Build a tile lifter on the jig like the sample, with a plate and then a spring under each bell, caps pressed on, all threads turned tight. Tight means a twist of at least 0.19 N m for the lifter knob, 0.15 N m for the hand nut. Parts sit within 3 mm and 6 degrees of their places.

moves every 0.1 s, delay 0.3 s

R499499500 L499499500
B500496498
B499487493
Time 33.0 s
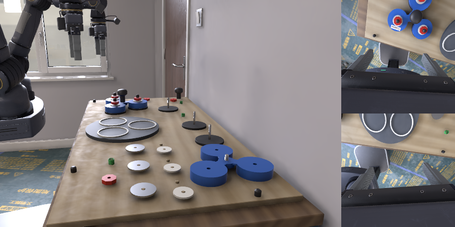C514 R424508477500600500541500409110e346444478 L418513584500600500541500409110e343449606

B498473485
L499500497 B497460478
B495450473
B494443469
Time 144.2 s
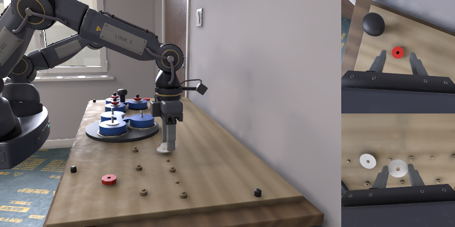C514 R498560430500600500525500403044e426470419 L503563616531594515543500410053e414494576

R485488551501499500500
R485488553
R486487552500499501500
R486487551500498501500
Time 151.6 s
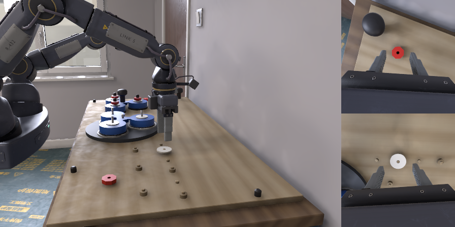C514 R496564445500600500531500405064e428471425 L503563616531594515543500410053e414493576

R499516499
R499511499500500500460
R499507500500500500460
R499504500500500500460
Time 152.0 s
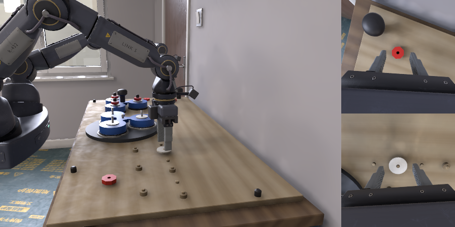C514 R496572445500600500531500405064e430474425 L504563616530594515543500410053e414493576

R499501500500500499460
R499500500500500499460
R499500500500500500490
R499500500500500500490
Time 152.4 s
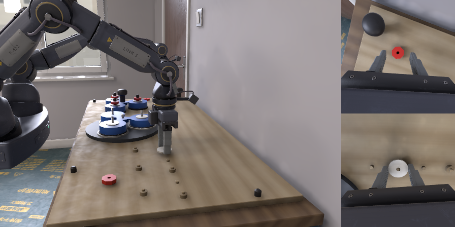C514 R496573445500600500531500405044e431475425 L503563616531594515543500410053e414493576

R499500500500500500490
hold
hold
hold
R498490500
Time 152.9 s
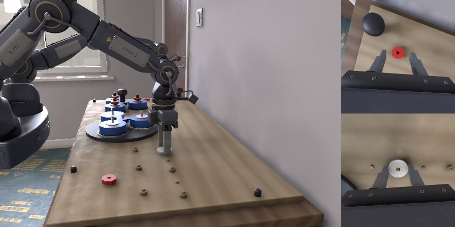C514 R496573445500600500531500405044e431475425 L503563616531594515543500410053e414494576

R497480502
R491472511e491488500
R484472522
R478476532500499500500
R473483538
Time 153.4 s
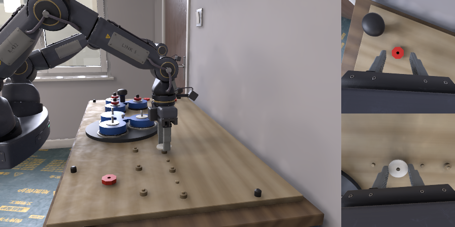C514 R494567447500600500530500405044e428471425 L503563616530594515543500410053e414493576

R471487541
R471488540
R471487540
R471487540
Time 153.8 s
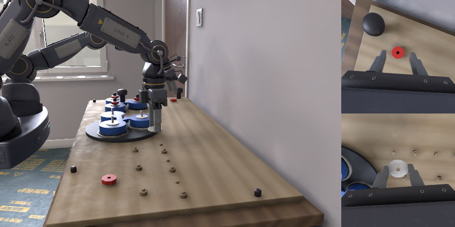C514 R484559463500600500531500405044e422464430 L503563616530594515543500410053e414493576

R471488541
R471487541500499500500
R471487541
R472487540
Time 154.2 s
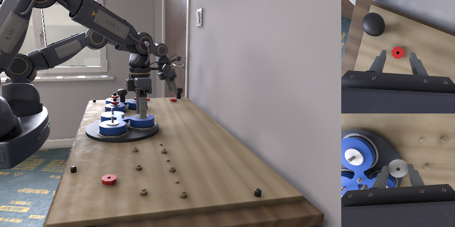C514 R472553481500600500531500405044e417459437 L503563616531594515543500410053e414494576

R471487540
R471488540
R473492538
R475497535501499500500
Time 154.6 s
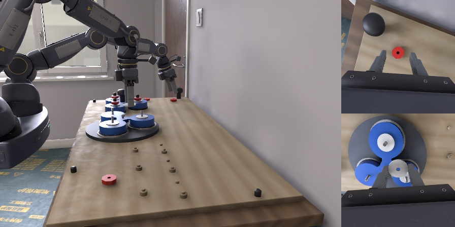C514 R461549497500600499532499405044e413456444 L503563616531594515543500410053e414494576

R483506523
R491513511
R496511503
R498504500
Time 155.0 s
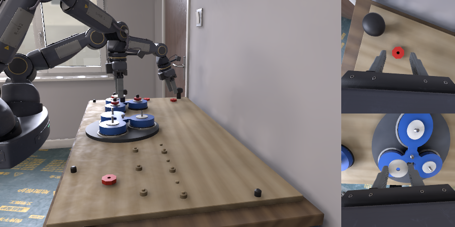C514 R450546512500600500533500406044e412455452 L503563616531594515543500410053e414494576

hold
hold
R495503497
R491507496
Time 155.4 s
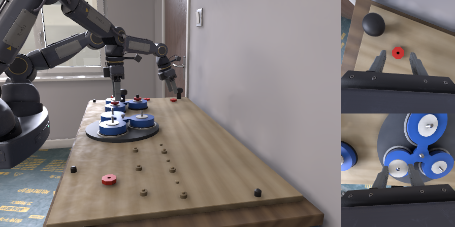C514 R448550514500600500533500406044e412456454 L503563616531594515543500410053e414494576

R489510495
R490511496
R493510497
R496508498
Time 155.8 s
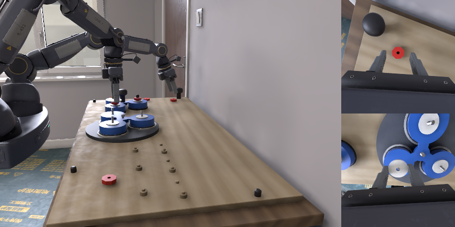C514 R446553513500600500533500406044e412456453 L503563616531594515543500410053e414494576

R498506499
R499505499
R499506499
R499506499e506505500
